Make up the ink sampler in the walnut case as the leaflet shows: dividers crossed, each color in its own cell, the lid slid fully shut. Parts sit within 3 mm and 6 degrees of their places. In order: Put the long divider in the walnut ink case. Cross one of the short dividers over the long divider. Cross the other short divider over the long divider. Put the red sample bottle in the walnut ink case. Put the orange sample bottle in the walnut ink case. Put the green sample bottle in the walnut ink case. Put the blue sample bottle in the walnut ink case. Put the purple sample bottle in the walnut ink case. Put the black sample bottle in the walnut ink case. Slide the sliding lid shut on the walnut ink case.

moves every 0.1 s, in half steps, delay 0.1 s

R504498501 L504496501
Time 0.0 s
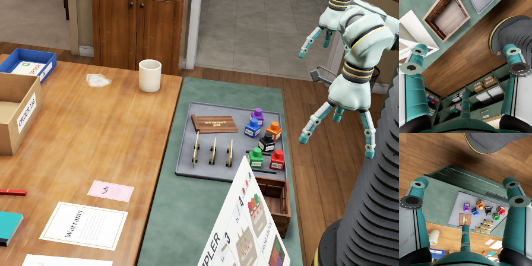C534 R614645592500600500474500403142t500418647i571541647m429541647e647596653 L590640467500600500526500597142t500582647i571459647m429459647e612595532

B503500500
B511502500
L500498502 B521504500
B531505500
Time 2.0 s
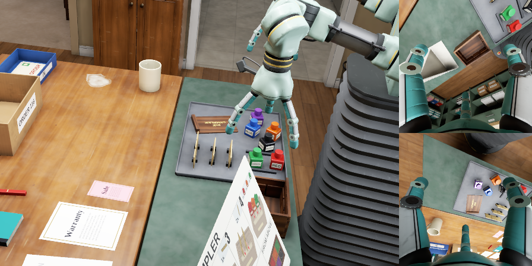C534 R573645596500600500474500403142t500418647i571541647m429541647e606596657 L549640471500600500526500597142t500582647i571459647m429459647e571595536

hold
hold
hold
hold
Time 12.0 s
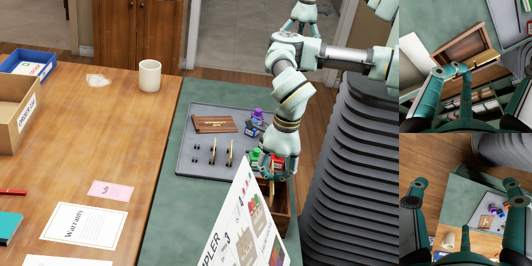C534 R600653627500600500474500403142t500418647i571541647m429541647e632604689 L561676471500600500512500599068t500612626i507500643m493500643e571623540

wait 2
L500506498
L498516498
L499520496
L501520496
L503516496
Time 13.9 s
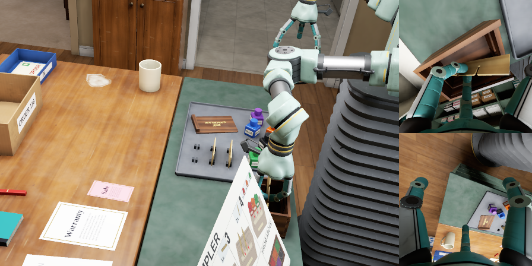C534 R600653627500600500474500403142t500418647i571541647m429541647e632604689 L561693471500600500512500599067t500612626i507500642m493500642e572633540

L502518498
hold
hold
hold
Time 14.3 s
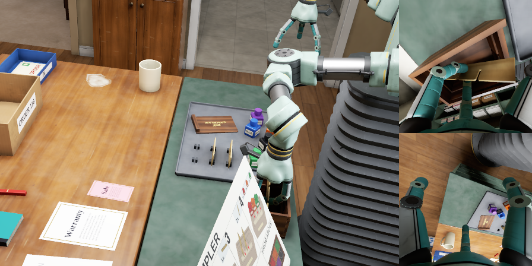C534 R600653627500600500474500403142t500418647i571541647m429541647e632604689 L561696471500600500512500599067t500612626i507501642m493501642e572635539

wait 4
L502494498
L502484498
L502468498
L502450498
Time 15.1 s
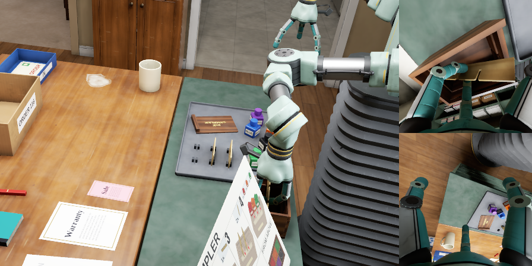C534 R600653627500600500474500403142t500418647i571541647m429541647e632604689 L561695471500600500512500599068t500612626i507500642m493500643e572635539

L502436500
L502428498
L500426492e492458490
L500430482500500498500
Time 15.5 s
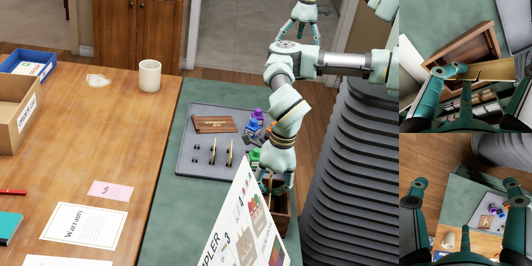C534 R600653627500600500474500403142t500418647i571541647m429541647e632604689 L561686471500600500512500599068t500612626i507500643m493500643e571629540

L499440473
L498452469
L498466471
L499478475
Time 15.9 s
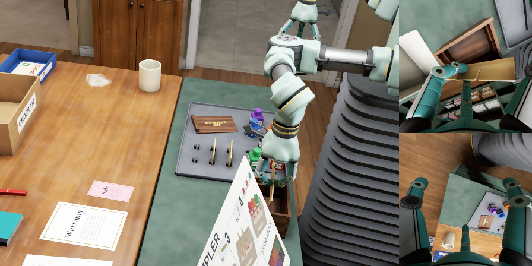C534 R600653627500600500474500403142t500418647i571541647m429541647e632603689 L560677467501600500512500599068t500612626i507500643m493500643e569624536

hold
hold
hold
hold
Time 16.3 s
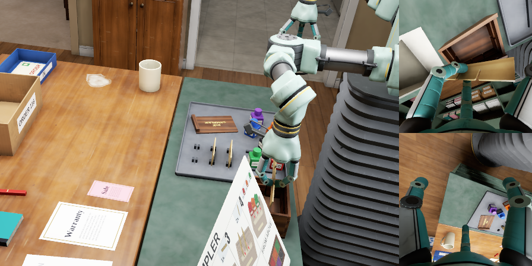C534 R600653627500600500474500403142t500418647i571541647m429541647e632603689 L560675465501600500512500599068t500612626i507500643m493500643e568622533

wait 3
L501508494
L502516490
L502520490
L503518496
L503516505
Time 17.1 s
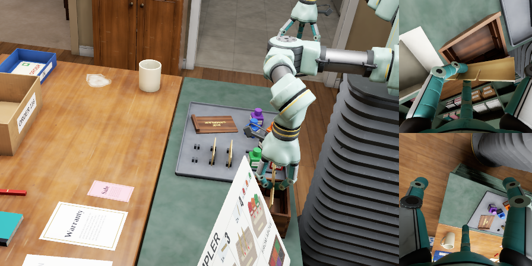C534 R600653627500600500474500403142t500418647i571541647m429541647e632603689 L560677464501600500512500599068t500612626i507500643m493500643e568623532

L504514509
L504516513
L504518513
L504518513
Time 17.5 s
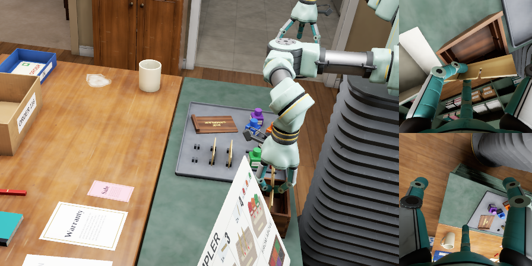C534 R600653627500600500474500403142t500418647i571541647m429541647e632603689 L560680464501600500512500599068t500612626i507500643m493500643e569625533

L504518511
L502516509
L503514507
hold
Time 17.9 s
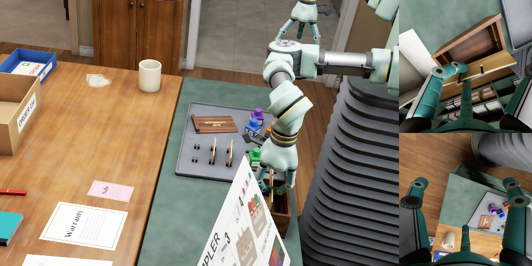C534 R600653627500600500474500403142t500418647i571541647m429541647e632603689 L560683466501600500512500599068t500612626i507500643m493500643e570627535

hold
L502496502
L503490505
L503484507
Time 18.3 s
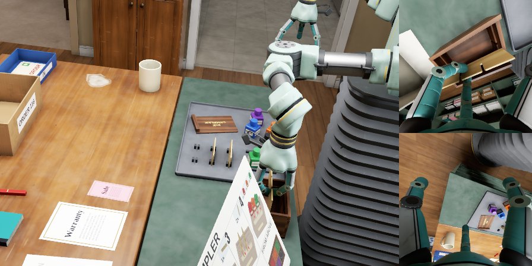C534 R600653627500600500474500403142t500418647i571541647m429541647e632603689 L560684467501600500512500599068t500612626i507500643m493500643e570628536

L503484507
L503488505
L504492503
hold
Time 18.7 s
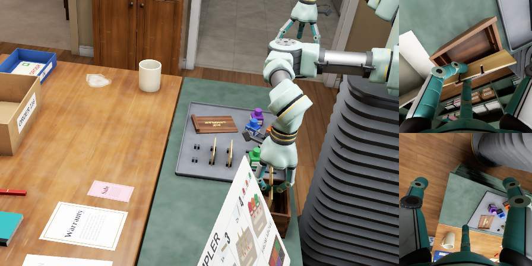C534 R600653627500600500474500403142t500418647i571541647m429541647e632603689 L561682468501600500512500599068t500612626i507500643m493500643e570627537

hold
hold
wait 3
L502498502487500504500
L501500504475500503500
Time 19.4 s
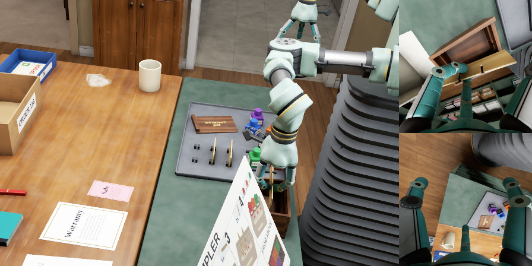C534 R600653627500600500474500403142t500418647i571541647m429541647e632603689 L561682468501600500512500599068t500612626i507500643m493500643e570626537

L503506505475502503500
L502510502
L502514500
L502514498498500502500
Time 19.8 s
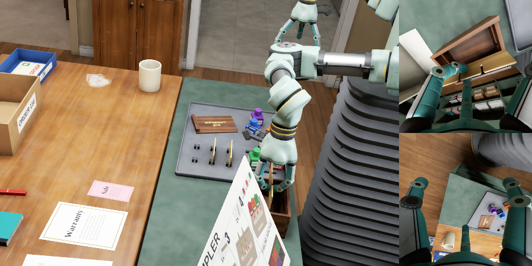C534 R600653627500600500474500403142t500418647i571541647m429541647e632603689 L561683469499599488513512599068t500612626i507500643m493500643e573631543

L503514496
L501512496
hold
hold
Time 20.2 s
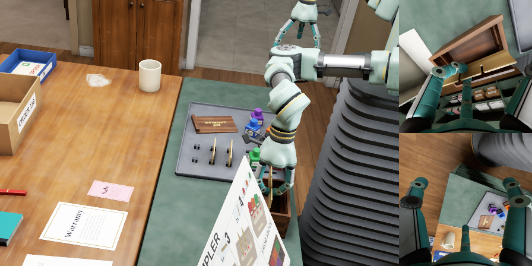C534 R600653627500600500474500403142t500418647i571541647m429541647e632603689 L561686468499599488513512598068t500612626i507500643m493500643e573634544

L502500498
hold
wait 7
L502502498
L502504498
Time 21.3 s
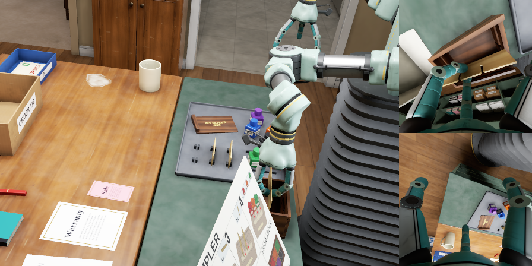C534 R600653627500600500474500403142t500418647i571541647m429541647e632603689 L561686468499599488512512598068t500612626i507500643m493500643e573634543

L502510498
L502512498
L502518500
L502522500
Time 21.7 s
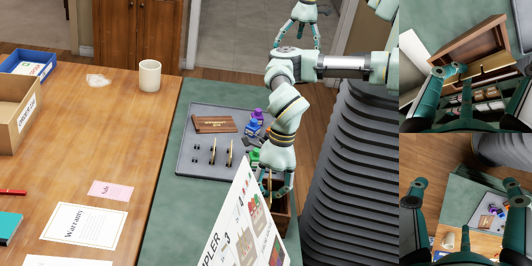C534 R600653627500600500474500403142t500418647i571541647m429541647e632603689 L561688468499599488512512598068t500612626i507500643m493500643e574635543

L502524500
L502524500
L502528498
L502532498
